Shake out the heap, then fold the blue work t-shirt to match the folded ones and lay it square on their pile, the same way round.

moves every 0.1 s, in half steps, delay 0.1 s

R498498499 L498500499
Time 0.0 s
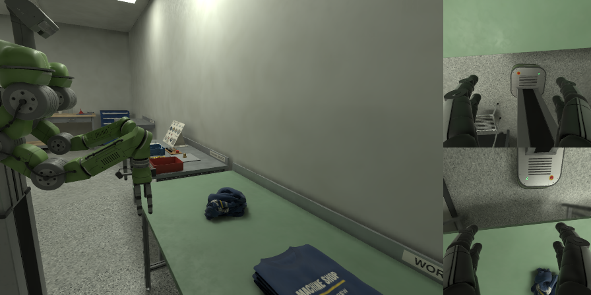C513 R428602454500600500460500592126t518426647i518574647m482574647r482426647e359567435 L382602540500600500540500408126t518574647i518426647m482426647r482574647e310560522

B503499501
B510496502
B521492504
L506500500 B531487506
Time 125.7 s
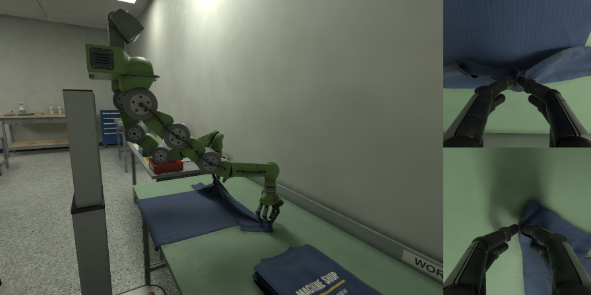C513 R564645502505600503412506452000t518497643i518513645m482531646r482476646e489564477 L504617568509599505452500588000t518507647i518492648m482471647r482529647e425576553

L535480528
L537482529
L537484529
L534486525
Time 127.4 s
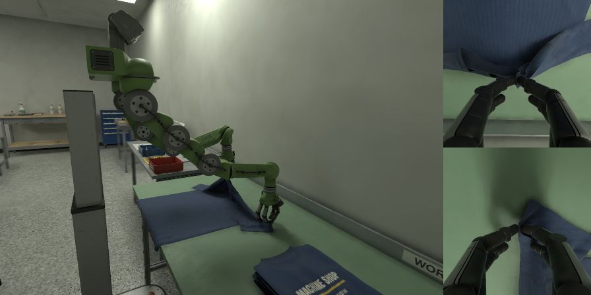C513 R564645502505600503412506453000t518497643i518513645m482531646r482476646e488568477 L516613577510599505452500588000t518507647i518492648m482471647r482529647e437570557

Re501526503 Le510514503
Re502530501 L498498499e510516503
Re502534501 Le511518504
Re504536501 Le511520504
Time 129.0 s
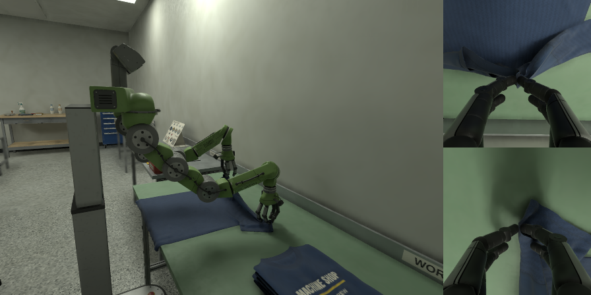C513 R564644502505600503412506453000t518497643i518513645m482531646r482476646e488597477 L516612577510599505452500588000t518507647i518492648m482471647r482529647e442584558

Re510518503 L496500501e508506502
Re510518503 Le506504502
Re510516503 Le506504502
Re508508502 Le506502502
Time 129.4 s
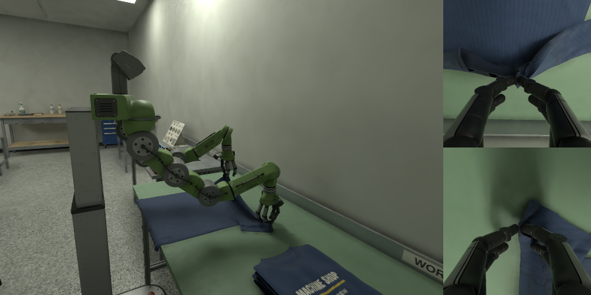C513 R564645502505600503412506452000t518497643i518513645m482531646r482476646e490602477 L516613577510599505452500588000t518507647i518492648m482471647r482529647e443585559

hold
R496498501
hold
Re504498501 Le504502501
hold
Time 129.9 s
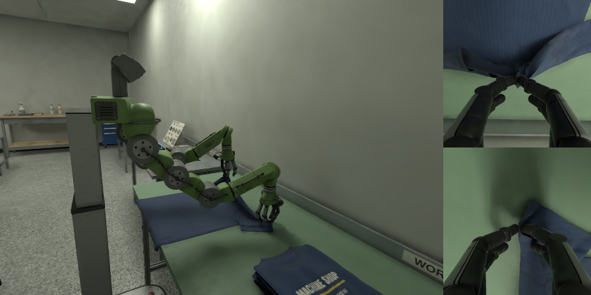C513 R564644502505600503412506452000t518497643i518513645m482531646r482476646e490602478 L516612577510599505452500588000t518507647i518492648m482471647r482529647e443585559

hold
hold
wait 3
L499500502
L513502511501500496500
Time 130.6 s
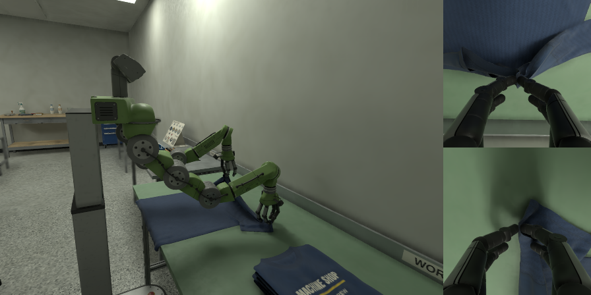C513 R564644502505600503412506452000t518497643i518513645m482531646r482476646e490602478 L516613577510599505452500588000t518507647i518492648m482471647r482529647e443586559

L529504522504500495500e520502510
Re500498500 L535506528504500493500e522500511
L535510528503500490500e519502512
Re504498501 L533514527503500490500e517508512
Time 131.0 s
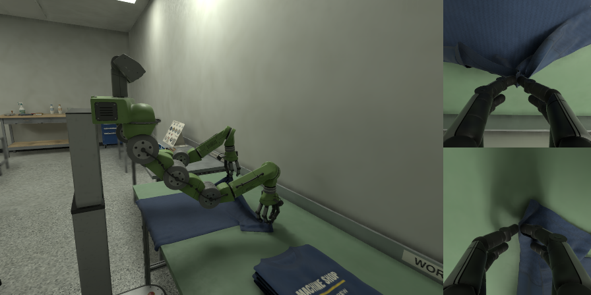C513 R564645502505600503412506452000t518497643i518513645m482531646r482476646e490603478 L524615582514599508452500588000t518507647i518492648m482471647r482529647e447586561

L531516527505500491500
L532516525505500491500
L532518525505500491500
L532522525505500491500
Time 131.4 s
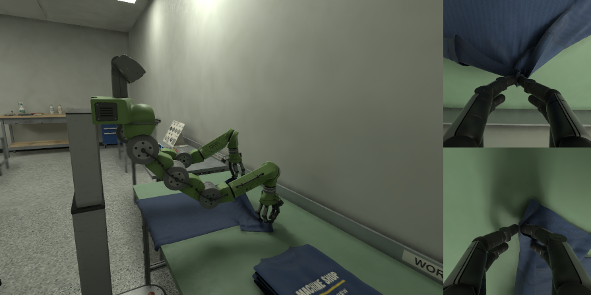C513 R564644502505600503412506452000t518497643i518513645m482531646r482476646e490603478 L532619588519598511452500588000t518507647i518492648m482471647r482529647e450587563

L530526524505500491500
L526528523
L524530522502500494500
L522534522502500492500
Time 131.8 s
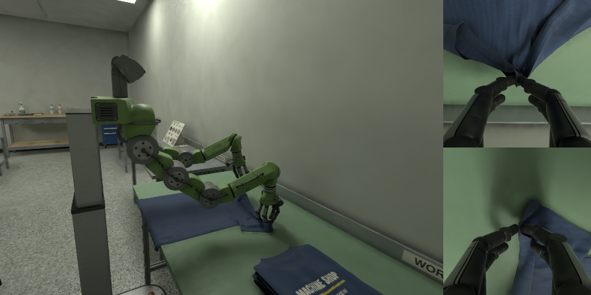C513 R564645502505600503412506452000t518497643i518513645m482531646r482476646e490603478 L539625593523597513452500588000t518507647i518492648m482471647r482529647e453586565

L521536519
L519538519504500495500
L516536516504500495500
L508524509
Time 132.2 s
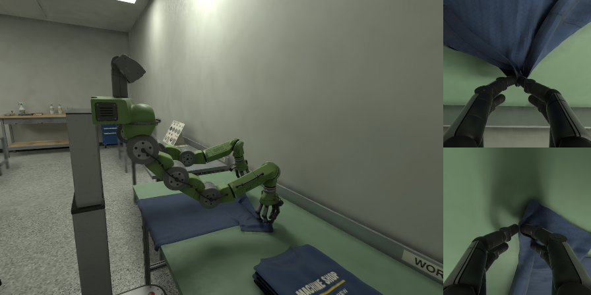C513 R564645502505600503412506452000t518497643i518513645m482531646r482476646e490603478 L544634597526596515452500588000t518507647i518492648m482471647r482529647e454585566

hold
hold
L494498500501500498500
hold
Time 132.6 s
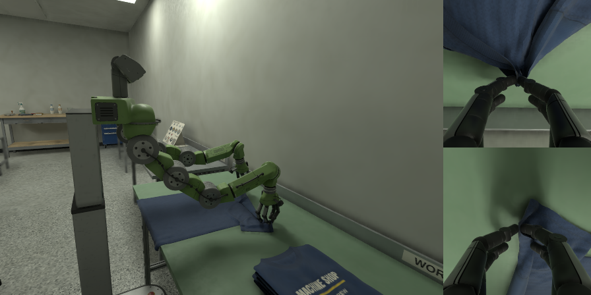C513 R564644502505600503412506452000t518497643i518513645m482531646r482476646e490603478 L544635597527595515452500588000t518507647i518492648m482471647r482529647e454586566

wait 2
L498498499
L498500499
L501510503
L505522506
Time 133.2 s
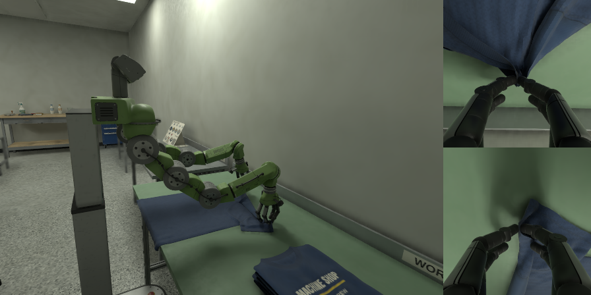C513 R564645502505600503412506452000t518497643i518513645m482531646r482476646e490603478 L544635597527595515452500588000t518507647i518492648m482471647r482529647e454585566

L506526506
L506528506
L505528506
L503524505
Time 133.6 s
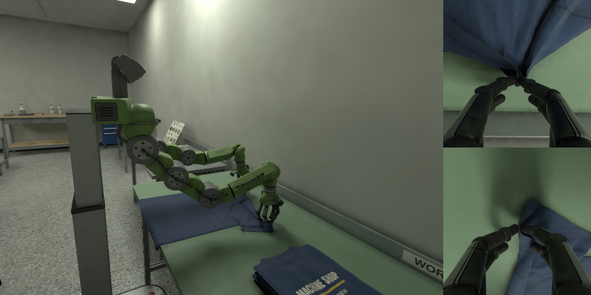C513 R564645502505600503412506452000t518497643i518513645m482531646r482476646e490603478 L547641599527595515452500588000t518507647i518492648m482471647r482529647e456583567

L501514503
hold
hold
L494500500501500498500
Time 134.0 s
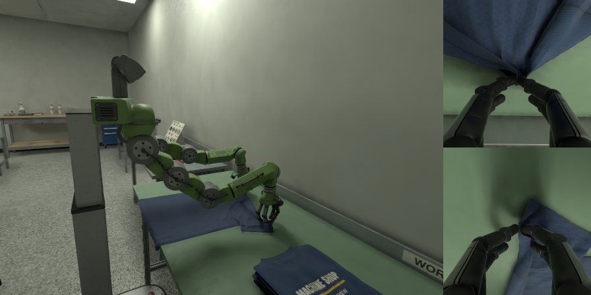C513 R564644502505600503412506452000t518497643i518513645m482531646r482476646e490603478 L548644599527595515452500588000t518507647i518493648m482471647r482529647e456581567

hold
hold
hold
Lt500480487i500536474m500513500r500487500
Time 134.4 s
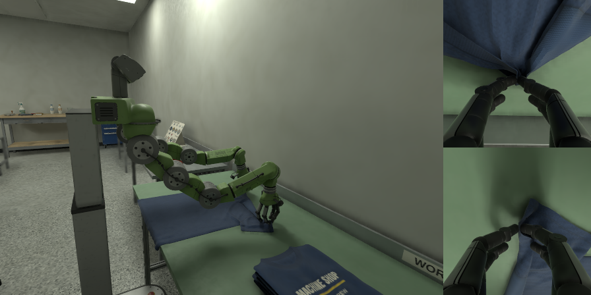C513 R564645502505600503412506452000t518497643i518513645m482531646r482476646e490603478 L547644599527595515452500588000t518507647i518493648m482471647r482529647e456582567

Lt500517499i500495496m500508500r500493500
Lt500526498i500474497m500499500r500501500
Lt500531498i500464497m500491500r500509500
Lt500515500i500476501
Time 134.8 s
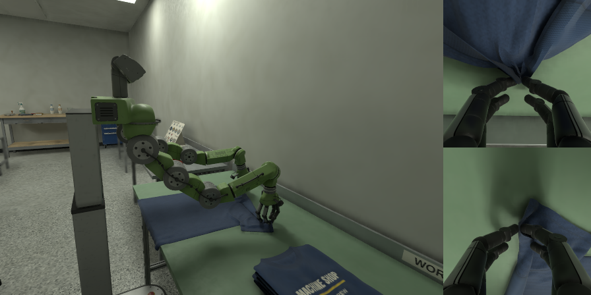C513 R564645502505600503412506452000t518497643i518513645m482531646r482476646e490603478 L547644599527595515452500588029t518526646i518481645m482476647r482524647e456582567

Lt500501501i500494501
Lt500494502i500503502
Li500504501
hold
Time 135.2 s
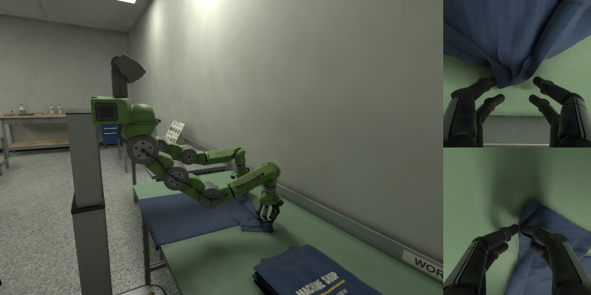C513 R564645502505600503412506452000t518497643i518513645m482531646r482476646e490603478 L547644599527595515452500588048t518532647i518467646m482470647r482530647e456582567

hold
hold
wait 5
L494470500
L494442500
